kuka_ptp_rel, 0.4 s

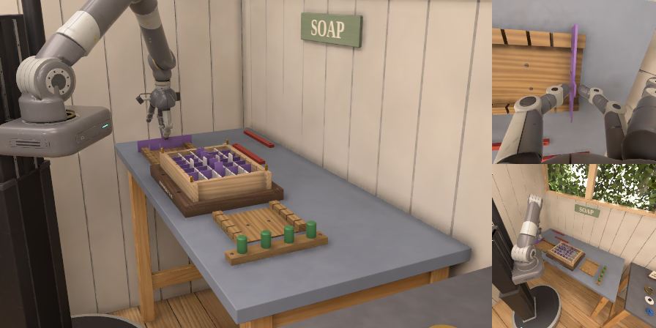R joints -62 45 24 97 -31 44 -43, 144 591 74, -7 9 -99, -59 80 11, 14, tips 0 -20 176, 30 125 157, 0 17 178, -30 125 157. Torso joints 799. Base. Camera 886 -1234 575, -21 93 -31, 98 22 -2

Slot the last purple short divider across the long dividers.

GRIP(2.7)
SET_thumb({thumb_x 0.0, thumb_y 5.7, thumb_z 0.4})
SET_middle({middle_x 0.0, middle_y -5.3, middle_z -0.3})
